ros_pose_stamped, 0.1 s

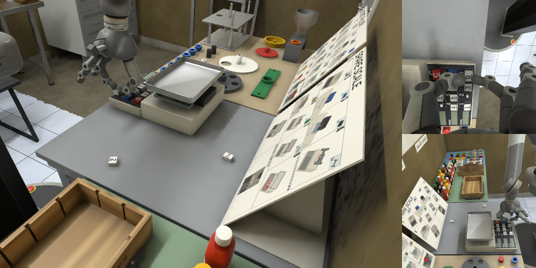R 309 322 55, -3 -11 -99, -100 -5 4, 10, tips 0 -19 158, 30 113 166, 0 15 160, -30 118 163. Camera 847 -178 470, -35 69 -63, 86 50 7
pose: {position: {x: 0.3087, y: 0.3217, z: 0.0551}, orientation: {x: 0.726, y: -0.686, z: 0.024, w: 0.050}}
gripper: {position: 0.0105}
thumb: {thumb_x: 0.0000, thumb_y: -0.0186, thumb_z: 0.1580}
index: {index_x: 0.0303, index_y: 0.1133, index_z: 0.1660}
middle: {middle_x: 0.0000, middle_y: 0.0152, middle_z: 0.1605}
ring: {ring_x: -0.0303, ring_y: 0.1184, ring_z: 0.1626}

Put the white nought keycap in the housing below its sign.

pose: {position: {x: 0.3080, y: 0.3212, z: 0.0519}, orientation: {x: 0.726, y: -0.686, z: 0.024, w: 0.050}}
gripper: {position: 0.0107}
thumb: {thumb_x: 0.0000, thumb_y: -0.0196, thumb_z: 0.1580}
index: {index_x: 0.0303, index_y: 0.1133, index_z: 0.1661}
middle: {middle_x: 0.0000, middle_y: 0.0162, middle_z: 0.1605}
ring: {ring_x: -0.0303, ring_y: 0.1184, ring_z: 0.1628}
